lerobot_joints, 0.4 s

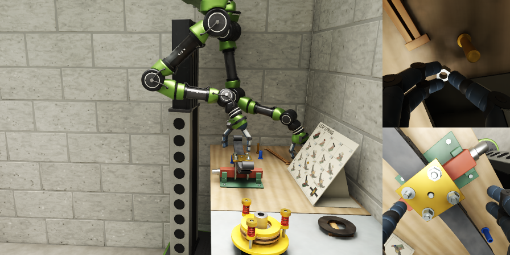R joints -12 -55 137 -26 -51 -136, 193 -234 1017, -1 1 -100, -94 35 1, 103, tips 0 -61 145, 12 59 147, -12 59 147. L joints -23 3 78 -10 -43 -158, 507 46 887, -3 -7 -100, 99 -12 -2, 6, tips 0 11 144, 12 -14 145, -12 -9 146. Torso joints 830. Base. Camera 305 -1640 1435, -22 95 -23, 97 23 1
{"right_j1.pos": -12.4, "right_j2.pos": -54.7, "right_j3.pos": 137.0, "right_j4.pos": -26.5, "right_j5.pos": -50.8, "right_j6.pos": -135.7, "right_grip.pos": 82, "right_thumb_x.pos": 0.0, "right_thumb_y.pos": -60.7, "right_thumb_z.pos": 145.2, "right_index_x.pos": 11.5, "right_index_y.pos": 59.4, "right_index_z.pos": 146.7, "right_middle_x.pos": -11.5, "right_middle_y.pos": 59.4, "right_middle_z.pos": 146.7, "left_j1.pos": -22.6, "left_j2.pos": 3.3, "left_j3.pos": 78.1, "left_j4.pos": -10.1, "left_j5.pos": -43.2, "left_j6.pos": -157.6, "left_grip.pos": 4, "left_thumb_x.pos": 0.0, "left_thumb_y.pos": 11.0, "left_thumb_z.pos": 144.0, "left_index_x.pos": 11.5, "left_index_y.pos": -14.3, "left_index_z.pos": 145.4, "left_middle_x.pos": -11.5, "left_middle_y.pos": -9.2, "left_middle_z.pos": 145.6, "t1.pos": 830.1, "forward.pos": 0.0, "left.pos": 0.0, "turn_left.pos": 0.0}

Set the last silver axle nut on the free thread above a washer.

{"right_j1.pos": -12.6, "right_j2.pos": -54.7, "right_j3.pos": 137.0, "right_j4.pos": -26.6, "right_j5.pos": -50.9, "right_j6.pos": -135.5, "right_grip.pos": 82, "right_thumb_x.pos": 0.0, "right_thumb_y.pos": -60.8, "right_thumb_z.pos": 145.2, "right_index_x.pos": 11.5, "right_index_y.pos": 59.3, "right_index_z.pos": 146.0, "right_middle_x.pos": -11.5, "right_middle_y.pos": 59.3, "right_middle_z.pos": 146.0, "left_j1.pos": -14.2, "left_j2.pos": -5.2, "left_j3.pos": 100.6, "left_j4.pos": -6.0, "left_j5.pos": -58.2, "left_j6.pos": -154.4, "left_grip.pos": 0, "left_thumb_x.pos": 0.0, "left_thumb_y.pos": -1.9, "left_thumb_z.pos": 138.2, "left_index_x.pos": 11.5, "left_index_y.pos": -3.6, "left_index_z.pos": 142.4, "left_middle_x.pos": -11.5, "left_middle_y.pos": 0.4, "left_middle_z.pos": 141.8, "t1.pos": 830.1, "forward.pos": 0.1, "left.pos": 0.2, "turn_left.pos": 0.0}
